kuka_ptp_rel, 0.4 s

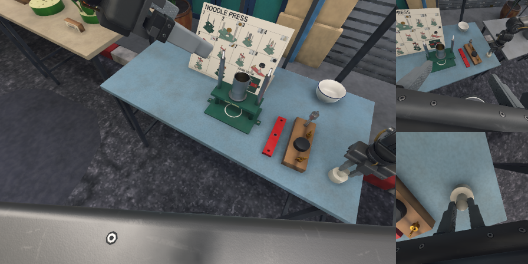R joints 93 75 -123 114 -62 -11 -15, 360 -494 68, 0 0 -100, -63 -78 0, 23. L joints 121 36 -70 138 -62 5 -30, 401 41 512, 38 -67 -64, -86 -50 1, 110. Torso joints 709. Base. Camera 118 4 670, 52 3 -85, 6 -100 0

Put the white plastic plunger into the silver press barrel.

R: PTP_REL {A1 2.73, A2 -0.02, A3 1.59, A4 3.48, A5 -4.27, A6 0.74, A7 3.90}
R: GRIP(0.0)
L: PTP_REL {A1 0.00, A2 0.11, A3 0.04, A4 0.08, A5 0.02, A6 0.03, A7 0.01}
